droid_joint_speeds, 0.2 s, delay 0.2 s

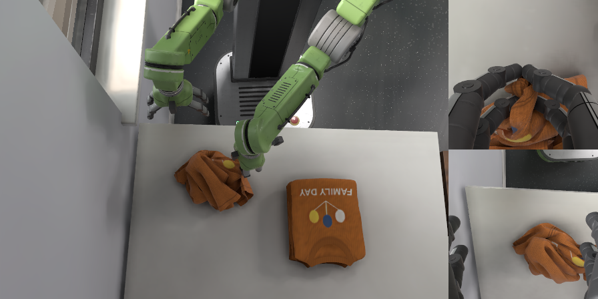R joints 26 -40 63 95 106 164 -10, 330 -320 199, 0 0 -100, 0 100 0, 126, tips 18 -74 147, 18 74 147, -18 74 147, -18 -74 147. L joints -42 20 21 52 143 113 20, 454 -139 73, 0 0 -100, 97 26 0, 0, tips 18 5 147, 18 -8 148, -18 -5 147, -18 13 146. Torso joints 803. Base. Camera 705 -216 1203, -25 1 -97, 5 100 0

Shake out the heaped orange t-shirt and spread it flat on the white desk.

[0.00, 0.00, 0.00, 0.00, 0.00, 0.00, 0.00, 0.00, 0.000, 0.000, 0.000, 0.000, 0.000, 0.000, 0.000, 0.000, 0.000, 0.000, 0.000, 0.000, 0.03, -0.16, 0.26, 0.24, -0.07, 0.24, -0.26, 1.00, 0.000, 0.000, 0.000, 0.000, 0.000, 0.000, 0.000, -0.004, 0.005, 0.000, 0.000, 0.000, 0.000, 0.000, 0.000, 0.00]
